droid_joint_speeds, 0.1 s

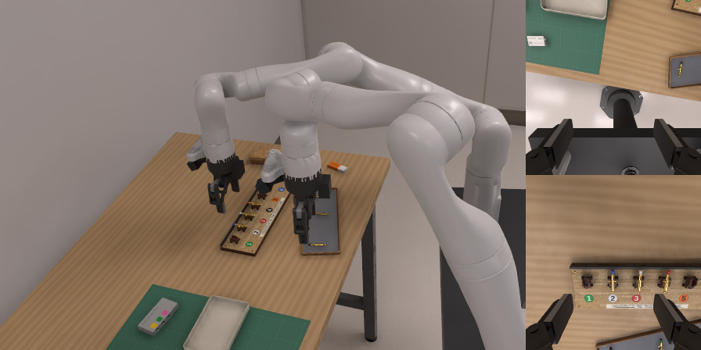R joints 10 59 -17 36 15 87 150, 706 -158 116, 0 0 -100, -18 -98 0, 85. L joints 14 24 -28 78 11 81 139, 452 85 253, 0 0 -100, 0 -100 0, 85. Camera 246 1045 1093, 23 -78 -58, -97 -20 -12

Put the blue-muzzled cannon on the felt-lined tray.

[-0.02, 0.02, 0.00, 0.26, 0.01, -0.28, -0.03, 0.47, 0.00, 0.00, 0.00, 0.00, 0.00, 0.00, 0.00, 0.00]
